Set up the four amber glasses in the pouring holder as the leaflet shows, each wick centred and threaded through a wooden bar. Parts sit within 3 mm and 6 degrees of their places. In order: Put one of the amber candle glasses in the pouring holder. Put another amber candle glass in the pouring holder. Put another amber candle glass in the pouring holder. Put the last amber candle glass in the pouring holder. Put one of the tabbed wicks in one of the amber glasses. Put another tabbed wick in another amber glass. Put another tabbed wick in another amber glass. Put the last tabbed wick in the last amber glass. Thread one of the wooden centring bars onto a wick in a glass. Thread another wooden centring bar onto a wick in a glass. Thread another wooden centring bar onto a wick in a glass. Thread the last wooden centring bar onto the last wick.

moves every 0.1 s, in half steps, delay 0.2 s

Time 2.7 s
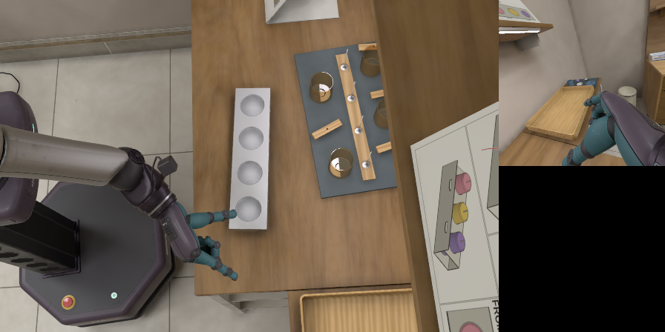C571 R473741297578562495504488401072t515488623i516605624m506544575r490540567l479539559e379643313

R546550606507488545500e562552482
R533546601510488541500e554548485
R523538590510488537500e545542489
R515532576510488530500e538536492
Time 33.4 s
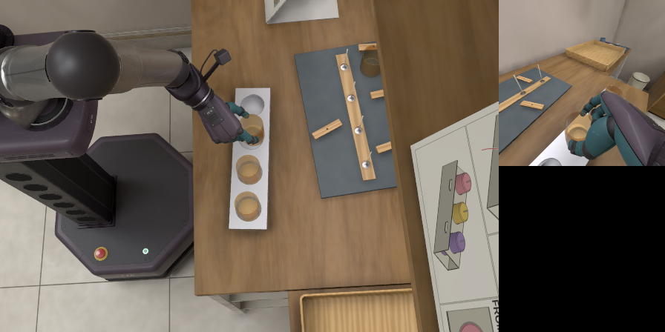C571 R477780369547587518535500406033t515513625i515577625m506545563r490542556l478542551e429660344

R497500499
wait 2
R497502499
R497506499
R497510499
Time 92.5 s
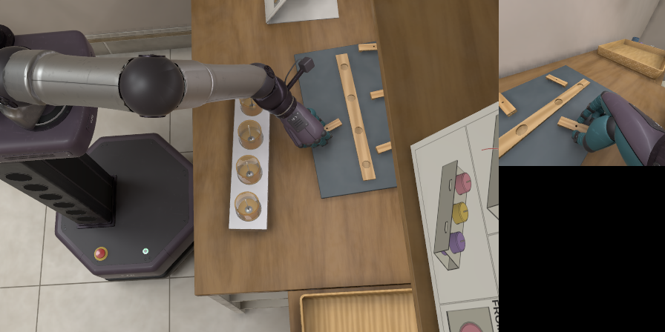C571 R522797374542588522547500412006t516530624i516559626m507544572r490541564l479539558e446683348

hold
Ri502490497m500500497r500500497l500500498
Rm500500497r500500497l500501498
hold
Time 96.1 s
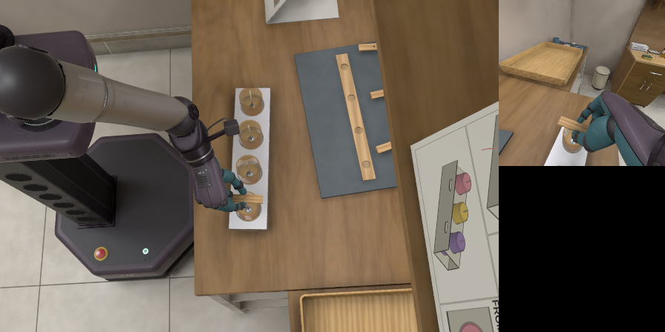C571 R473774326547588497494500400006t516530625i516559626m507544567r490542560l479541554e412652335

R497532499
R497528499
R497524499
hold
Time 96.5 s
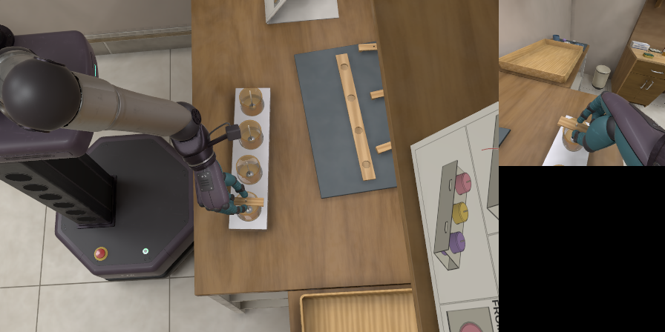C571 R473779325547588497494500400006t516530625i516559626m507544567r490542560l479541554e416656332

hold
hold
hold
Rt500504499i500496499m500500501
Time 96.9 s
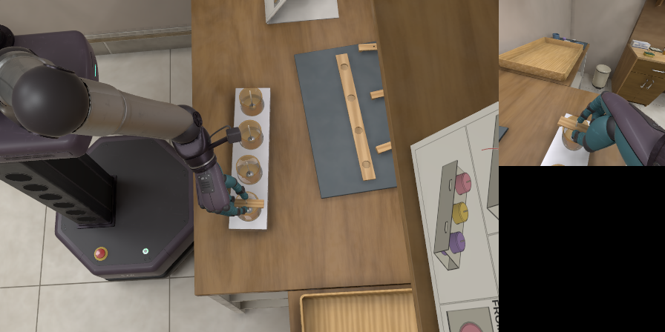C571 R473782325547588497494500400006t516530625i516559626m507544567r490542560l479541554e418659331

Rt500501500i500499500
R498498501t500499500i500501500m500500499
Rt500497500i500503500m500500499
Rt500497500
hold
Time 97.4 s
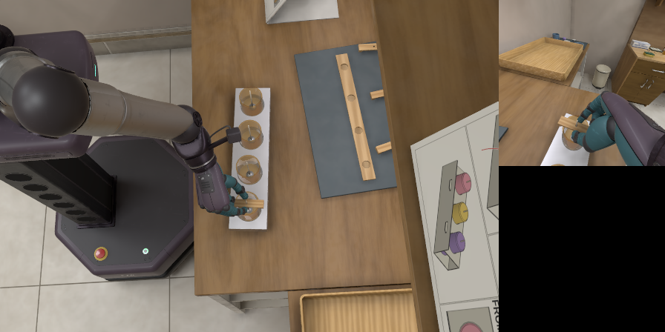C571 R473782325547588497494500400008t516529625i516560626m507544567r490542560l479541554e418659331

Rt500501500i500503500m500500502r500500502l500500502
hold
Rm500500502
Ri499502500m500500502r500499501l500499501
hold
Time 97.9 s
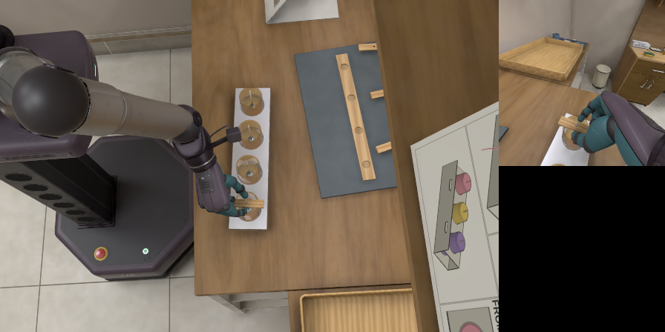C571 R473782325547588497494500400010t516528625i516564626m507544569r490542562l479541556e418659331

Ri499502500
hold
hold
R497472499i500502500
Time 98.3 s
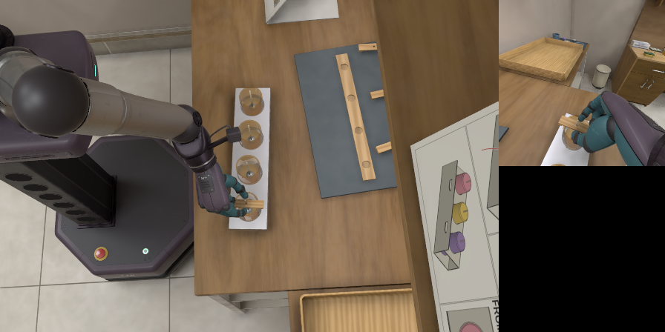C571 R473782325547588497494500400010t516529625i515564626m507544570r490541562l478540557e418659331

R501446502t500495500i500507499m500500501r500500501
R515434508500498500500t499495500m499500502r500500502l501500501
R536442518500496500500i500503500l500500502
R569464530499492498500t500499500m499500502r500500502e506494517
R599484544501488497500m500500502r500500502e534518510
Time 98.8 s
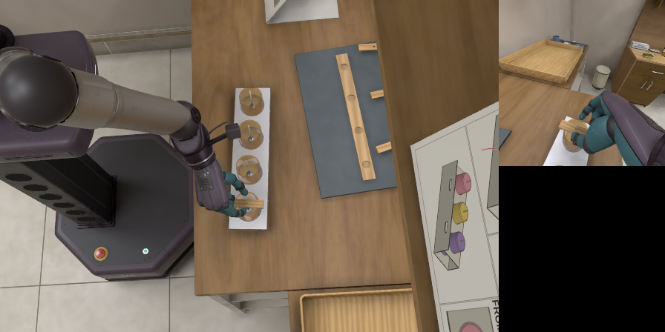C571 R474776326547588497494500400016t516525625i515570625m507543571r490541563l478540557e414654334

R621498553501486497500m500500502l501500501e555538506
R630508557501482497500
R634514560501480497500
R634518560501478497500
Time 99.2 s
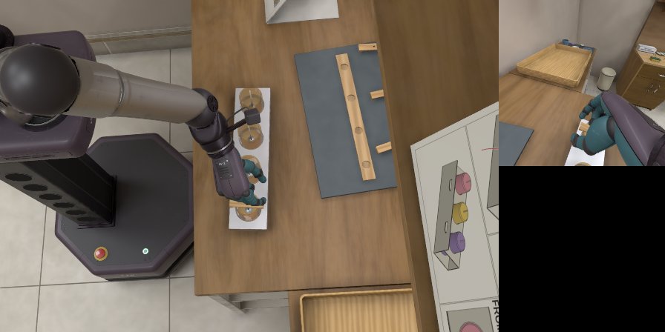C571 R487772331548588500499500400018t515524625i515570625m506543573r490541566l478540559e417655336

R634522560500478496500l500499500
R634524560500478496500
R633528558500478496500e570574518
R633528558500478496500e568580519
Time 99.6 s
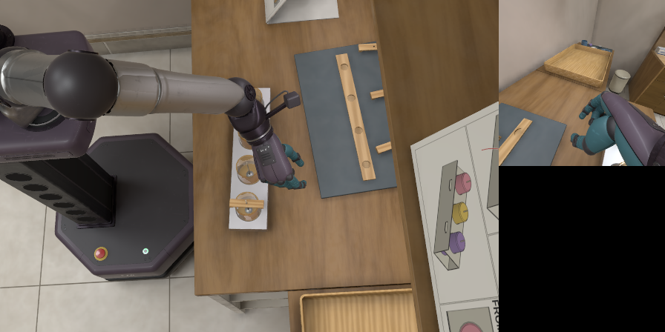C571 R508775341548588506510501401017t515524625i515570625m506543574r490541566l479539559e428663338

R633532558500480496500
R632534556500480496500
R626538555501482497500
R617538550501484497500
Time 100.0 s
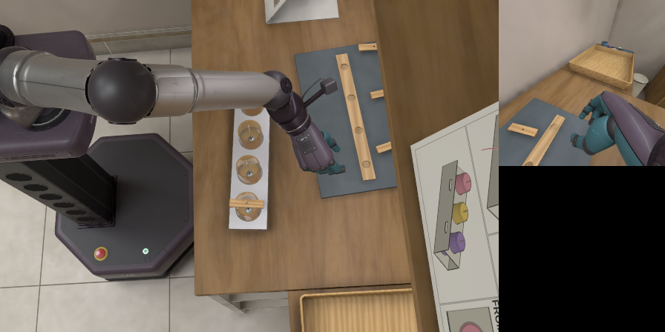C571 R529779350548587511522500402017t515524625i515570625m506543574r490541566l479539559e439675342

R595536541
R569532530
R540522518
hold
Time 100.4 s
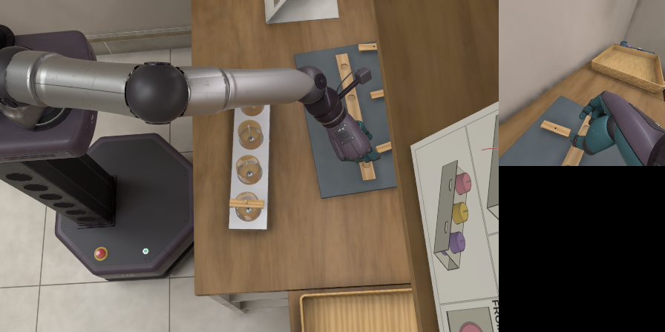C571 R548785358548586516530501405017t515524625i515570625m506543574r490541566l479539559e448689347

hold
hold
hold
R507514501t500502500i500499500
